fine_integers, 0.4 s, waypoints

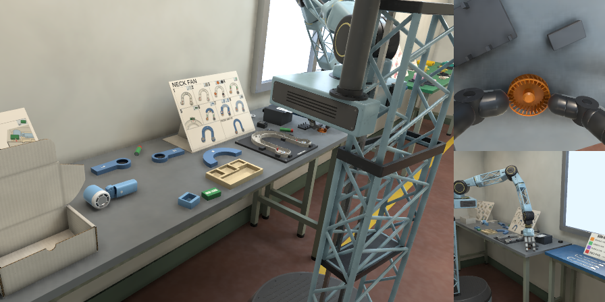R 529 -505 14, 0 0 -100, -27 -96 0, 38, tips 0 -33 158, 30 120 161, 0 29 160, -30 122 160. Base. Camera -572 961 626, 72 -57 -40, -59 -80 7
52858,-50514,1428,31065,-4338,-6,3835,0,-3271,15799,3034,11995,16076,0,2895,16011,-3034,12163,15978,0,0,0

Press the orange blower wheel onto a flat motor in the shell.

52822,-50395,2303,31085,-4202,-8,2335,0,-3112,15713,3034,11348,16592,0,2600,15912,-3034,11770,16258,0,1,0
